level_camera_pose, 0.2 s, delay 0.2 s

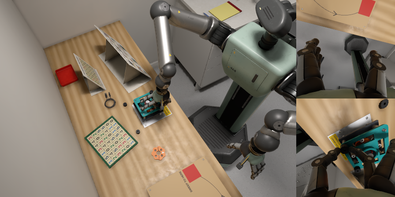R 28 1101 617, -5 100 0, -99 -5 -10, 19, tips 0 -22 145, 23 103 128, 0 15 147, -23 104 128. L 368 945 256, 0 100 0, -60 0 80, 126, tips 0 76 145, 23 -74 147, 0 -74 147, -23 -74 147. Base. Camera 1222, -3 86 51, 100 4 0
R507775404495600500401495490019t500500500i500500500m500500500r500500500 L592736314500600500440500580126t500500500i500500500m500500500r500500500 B500500500

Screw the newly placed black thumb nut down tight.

R507775405496600503428495569005t500510497m500483493
